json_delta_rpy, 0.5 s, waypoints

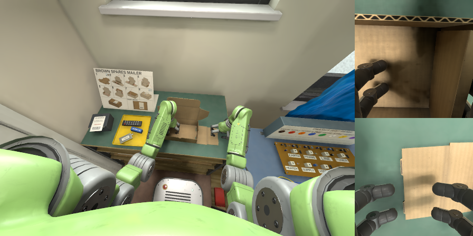R 466 -230 30, 0 21 -98, 2 98 21, 45, tips 18 -30 131, 18 30 131, -18 31 131, -18 -30 131. L 476 95 18, 0 1 -100, 2 100 1, 75, tips 18 46 146, 18 -45 146, -18 -45 147, -18 46 146. Base. Head 6 57. Camera 99 7 768, 54 5 -84, 10 -99 0

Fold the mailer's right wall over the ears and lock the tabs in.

{"right": {"position": {"x": -0.2, "y": 12.5, "z": -29.9}, "rotation": {"roll": 0.0, "pitch": 0.1, "yaw": -0.5}, "thumb": {"thumb_x": 0.0, "thumb_y": -0.5, "thumb_z": -0.3}, "index": {"index_x": 0.0, "index_y": 0.1, "index_z": 0.1}, "middle": {"middle_x": 0.0, "middle_y": 0.4, "middle_z": 0.5}, "ring": {"ring_x": 0.0, "ring_y": -0.4, "ring_z": 0.3}}, "left": {"position": {"x": -1.7, "y": 1.5, "z": -9.4}, "rotation": {"roll": 1.9, "pitch": 0.3, "yaw": 0.3}, "grip": 0.60, "thumb": {"thumb_x": 0.0, "thumb_y": -1.9, "thumb_z": 1.0}, "index": {"index_x": 0.0, "index_y": -3.2, "index_z": 1.0}, "middle": {"middle_x": 0.0, "middle_y": -2.8, "middle_z": 1.0}, "ring": {"ring_x": 0.0, "ring_y": -1.4, "ring_z": -0.2}}, "base": {"forward": 0.1, "left": -0.2, "turn_left": 0.0}, "head": {"pan": -0.1, "tilt": 0.0}}
